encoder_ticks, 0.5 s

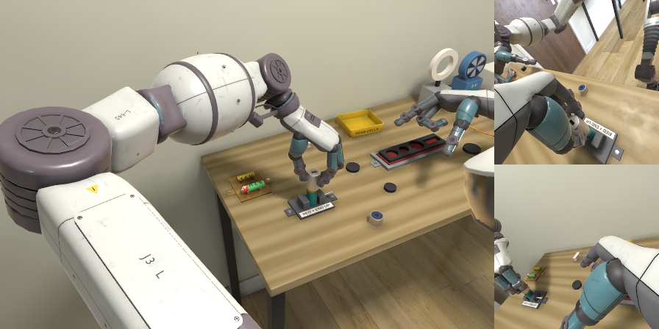R joints 19 66 32 120 107 -57 33, 603 -381 141, 2 82 -57, 100 -2 0, 85, tips 21 -14 152, 21 129 153, 8 54 93. L joints 143 21 -106 91 140 -67 -74, 657 -108 96, 0 2 -100, 65 76 2, 19, tips 22 -38 153, 34 -77 155, 8 -78 154. Torso joints 268. Base. Camera 152 292 643, 71 -33 -62, -46 -88 -6
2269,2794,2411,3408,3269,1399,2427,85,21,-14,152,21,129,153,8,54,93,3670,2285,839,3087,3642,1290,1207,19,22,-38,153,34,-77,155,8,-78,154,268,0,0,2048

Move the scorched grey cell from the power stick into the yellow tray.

2269,2795,2409,3407,3269,1399,2426,85,21,-14,152,21,129,153,8,54,93,3857,2315,630,3278,3545,1719,1751,5,24,-57,147,32,-66,151,8,-69,150,269,0,0,2048
